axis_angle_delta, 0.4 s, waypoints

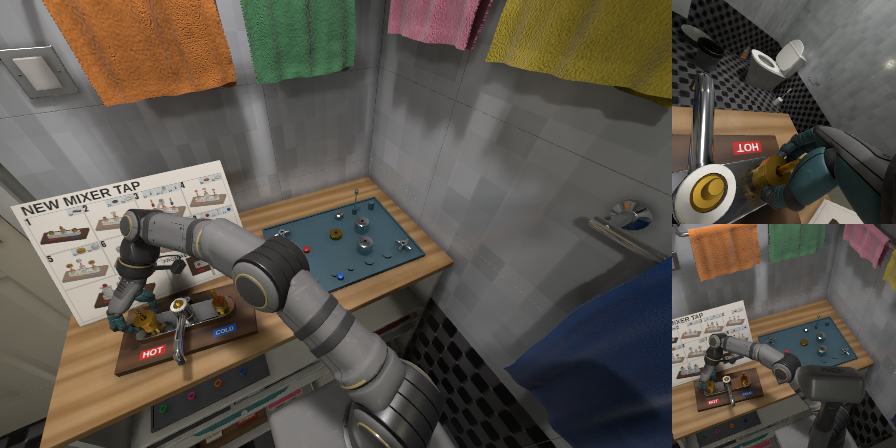R 446 373 74, 0 0 -100, -51 86 0, 32, tips 13 16 104, 20 61 105, 6 60 105. Base. Camera 14 123 624, 65 -32 -69, -45 -90 0

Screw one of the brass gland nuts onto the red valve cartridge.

position: 0.0 -0.3 -0.1; rotation: 0.00 0.00 -1.00 52.0; gripper: 1.7; thumb: 0.2 2.6 -0.7; index: -0.2 -1.4 -0.3; middle: -0.1 -1.2 -0.4
base: 0.0 0.0 0.0
